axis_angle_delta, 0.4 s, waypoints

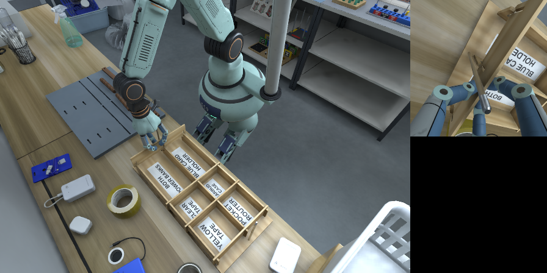R 382 93 102, -8 16 -98, 0 99 16, 10, tips 0 -6 146, 13 10 146, -14 9 147. Base. Camera 604 620 810, -41 -47 -78, -75 66 0

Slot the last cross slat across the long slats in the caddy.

position: 0.0 0.0 -1.3; gripper: 0.0; thumb: 0.0 0.8 -0.5; index: -0.1 -0.9 0.0; middle: 0.2 -0.7 -0.3
